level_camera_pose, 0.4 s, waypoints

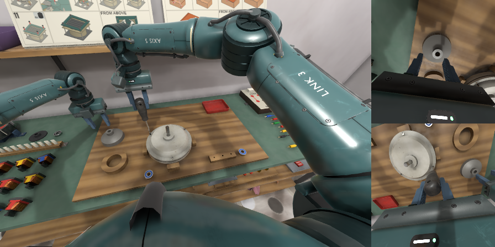R -166 275 376, 0 100 0, -97 0 -22, 33. L -387 398 400, 0 100 1, 95 0 30, 50. Base. Camera 517, 0 70 71, 100 0 0
R459569344500600500403500478033 L403599350500600501595500530050 B500500500

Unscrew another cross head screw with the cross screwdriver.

R459569344500600500461500408024
